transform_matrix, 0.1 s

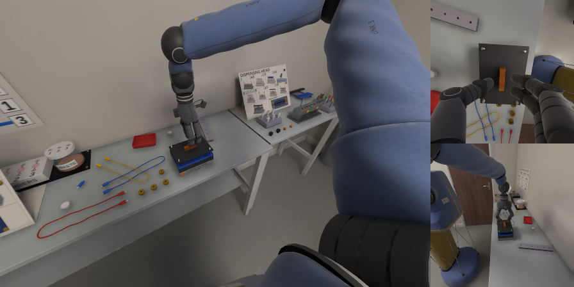R 665 -147 152, 0 0 -100, -99 -11 0, 34, tips 0 -29 177, 15 27 178, -15 27 178. Base. Camera 134 -38 591, 69 -29 -66, -39 -92 0
matrix: 0.113 -0.994 -0.001 0.665 -0.994 -0.113 -0.002 -0.147 0.002 0.002 -1.000 0.152; gripper: 0.034; thumb: 0.000 -0.029 0.177; index: 0.015 0.027 0.178; middle: -0.015 0.027 0.178
base: 0.000 0.000 0.000

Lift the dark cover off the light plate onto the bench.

matrix: 0.113 -0.994 -0.001 0.664 -0.994 -0.113 -0.002 -0.145 0.002 0.001 -1.000 0.140
